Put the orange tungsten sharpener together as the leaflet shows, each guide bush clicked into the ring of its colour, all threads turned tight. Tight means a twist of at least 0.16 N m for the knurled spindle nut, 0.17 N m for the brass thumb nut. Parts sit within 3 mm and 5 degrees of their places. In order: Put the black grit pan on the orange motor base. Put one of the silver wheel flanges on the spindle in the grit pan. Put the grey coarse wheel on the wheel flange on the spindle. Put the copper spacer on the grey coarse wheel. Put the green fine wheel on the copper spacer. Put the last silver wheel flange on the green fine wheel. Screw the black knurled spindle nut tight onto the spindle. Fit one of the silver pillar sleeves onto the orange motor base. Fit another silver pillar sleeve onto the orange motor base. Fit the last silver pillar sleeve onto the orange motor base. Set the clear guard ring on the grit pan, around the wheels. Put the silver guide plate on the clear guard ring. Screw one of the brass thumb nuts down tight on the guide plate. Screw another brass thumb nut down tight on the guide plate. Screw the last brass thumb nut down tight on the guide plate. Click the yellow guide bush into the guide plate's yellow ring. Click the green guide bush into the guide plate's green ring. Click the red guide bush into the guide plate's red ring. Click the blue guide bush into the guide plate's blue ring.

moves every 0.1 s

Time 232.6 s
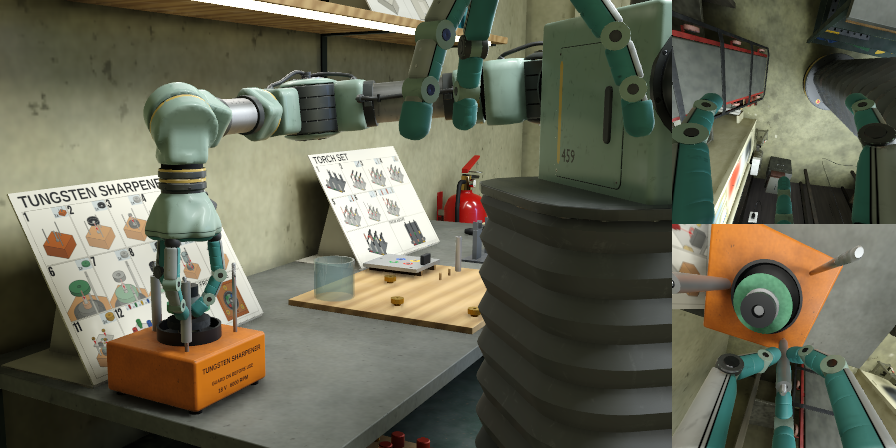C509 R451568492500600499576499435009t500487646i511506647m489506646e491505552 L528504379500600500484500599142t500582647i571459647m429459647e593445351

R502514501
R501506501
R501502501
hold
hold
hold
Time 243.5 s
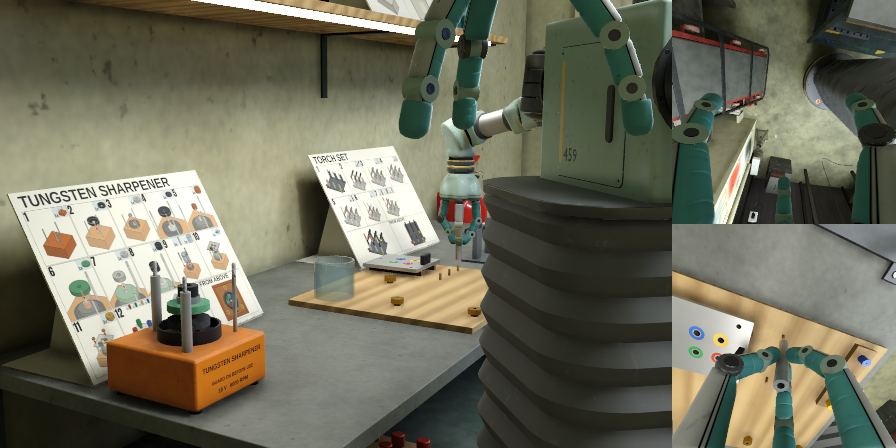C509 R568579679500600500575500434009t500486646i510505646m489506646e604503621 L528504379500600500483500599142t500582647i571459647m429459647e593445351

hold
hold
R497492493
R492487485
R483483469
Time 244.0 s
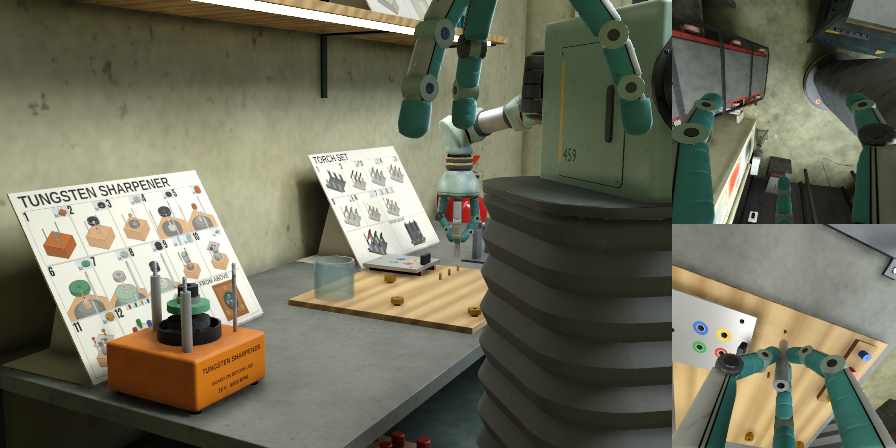C509 R566577677500600500575500434009t500486646i510505646m489506646e606502621 L528504380500600500484500599142t500582647i571459647m429459647e593445351

R475484456e518491495
R468485444e517494495
R464485439e514496495
R463485438e506497498
R463485438
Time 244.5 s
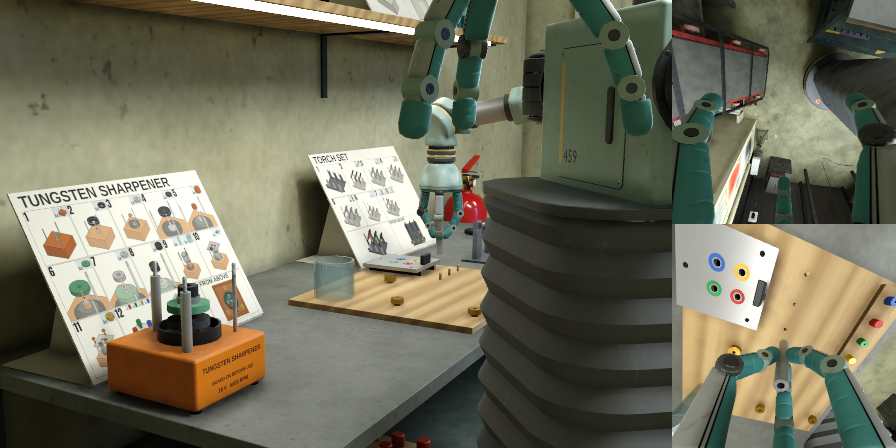C509 R553571655500600501575500434009t500486646i510505646m489506646e612499619 L528504379500600500483500599142t500582647i571459647m429459647e593445352

R463486438499499501500
R463486437
R463486437e485502505
R463485437
R463485438
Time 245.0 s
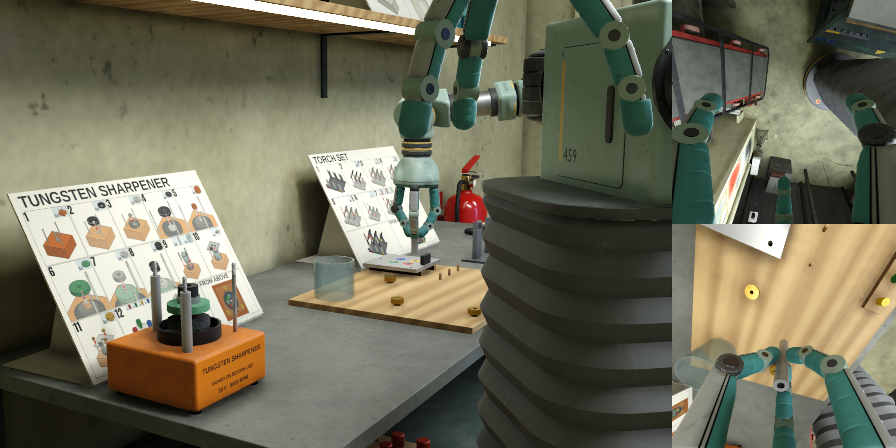C509 R537566630499600500576501435009t500486646i510505646m489506646e608499621 L528504379500600500484500599142t500582647i571459647m429459647e593445351

R463485438
R463486438
R463486438e452503508
R463486438e447504507
R463485438e442503505
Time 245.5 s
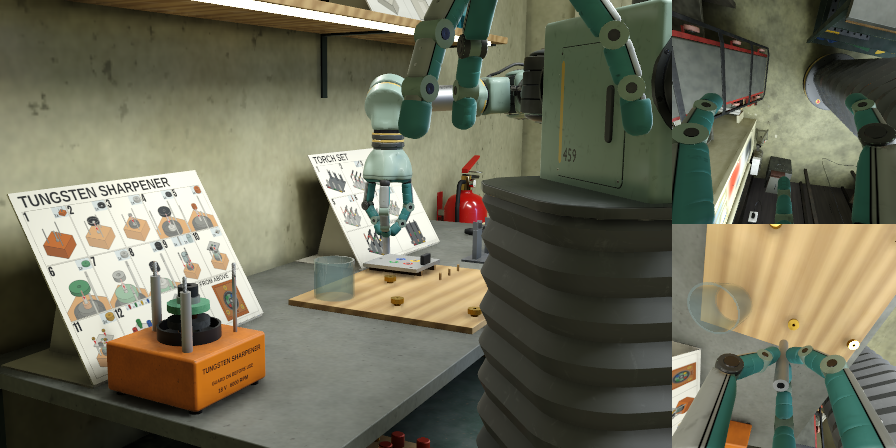C509 R521561605500600500576501435009t500486646i510505646m489506646e591499624 L528504379500600500484500599142t500582647i571459647m429459647e593445351

R463485438500499500500
R464486438
R463486438
R464486438
R463485438499500501500
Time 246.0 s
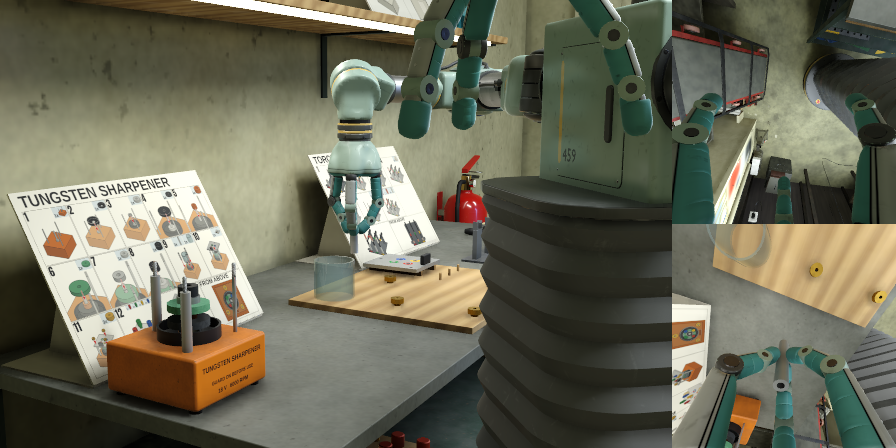C509 R506555580500600501577501436009t500486646i510505646m489506646e564498624 L528504379500600500484500599142t500582647i571459647m429459647e593445351

R463485437
R463485437
R463486438m507495496
R464486438500499501500
R464486438e434488458
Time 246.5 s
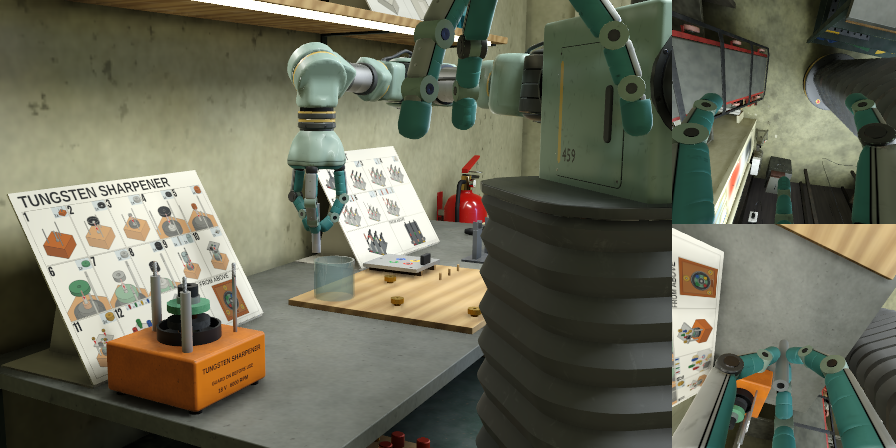C509 R490550554499600500577501436009t500486646i510505646m489506646e535494613 L528504379500600500483500599142t500582647i571459647m429459647e593445351

R464485438
R463485438
R463485438
R463485438
R464486440
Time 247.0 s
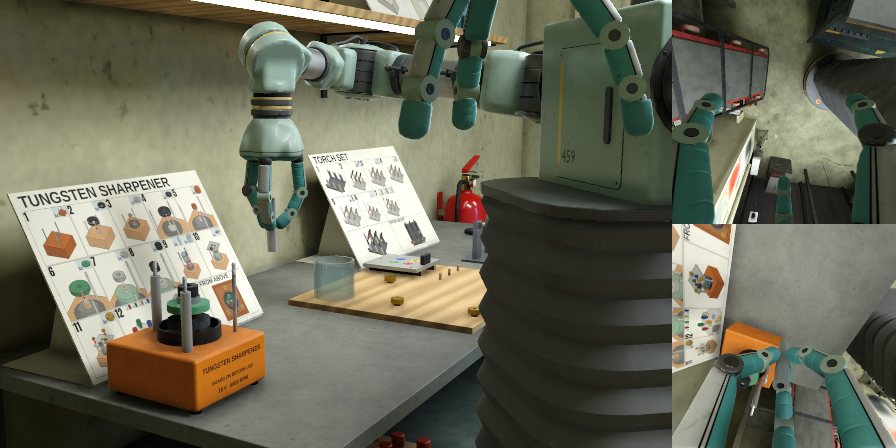C509 R475545529499600501577501436009t500486646i510505646m489506646e511490593 L528504379500600500483500599142t500582647i571459647m429459647e593445351

R466487443
R472490453
R480493465
R489496480
hold
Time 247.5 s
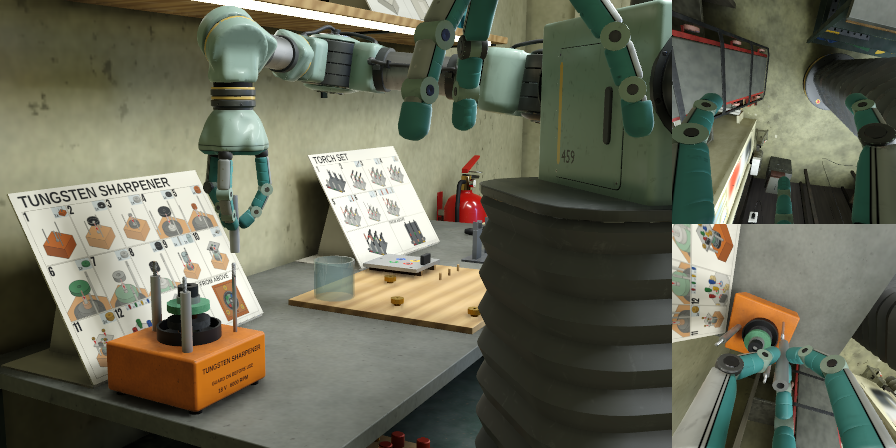C509 R465542513499600501577501436009t500486646i510505646m489506646e499487575 L528504379500600500484500599142t500582647i571459647m429459647e593445351

hold
hold
hold
hold
hold
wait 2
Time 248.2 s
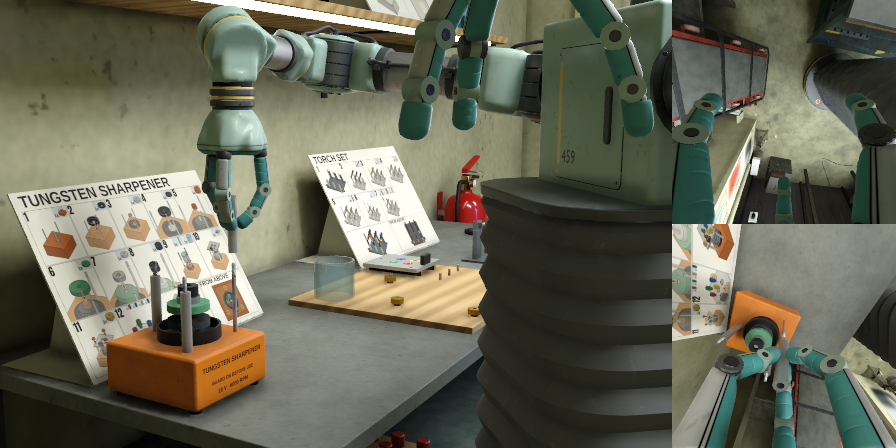C509 R464542512498600500577501436009t500486646i510505646m489506646e499487574 L528504379500600500483500599142t500582647i571459647m429459647e593445351

R501499502
R501499503
hold
hold
hold
Rt500507496i493497496m507495496
